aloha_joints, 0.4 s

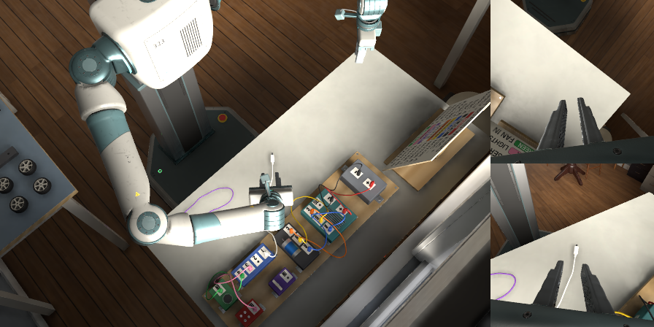R joints 73 26 -98 84 -57 69 -93, 498 -8 106, -53 46 -71, 66 75 0, 34. L joints 99 84 -107 124 86 -83 85, 426 474 212, 0 0 -100, -71 71 0, 21. Torso joints 799. Base. Camera 937 -375 1589, -33 21 -92, 68 73 -7
[1.731, 1.471, -1.870, 2.165, 1.505, -1.442, 1.481, 0.16, 1.276, 0.448, -1.710, 1.469, -0.993, 1.213, -1.624, 0.26, 0.799, 0.000, 0.000, 0.000]

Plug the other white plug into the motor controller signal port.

[1.731, 1.470, -1.871, 2.165, 1.504, -1.442, 1.481, 0.16, 1.116, 0.405, -1.673, 1.335, -0.893, 1.188, -1.759, 0.26, 0.800, 0.000, 0.000, 0.000]
